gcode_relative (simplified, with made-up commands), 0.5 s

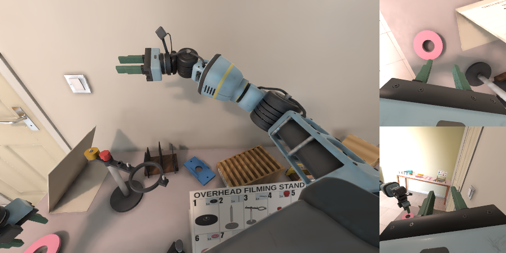R 607 9 583, 22 98 1, 89 -20 40, 40. L 422 378 164, 18 2 -98, 67 -74 11, 50. Base. Head -21 35. Camera 119 -32 654, 76 -30 -58, -36 -93 0

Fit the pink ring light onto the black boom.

T2 G91 G1 X15.5 Y21.0 Z-55.1 A-0.9 B8.8 C12.3 S49.9
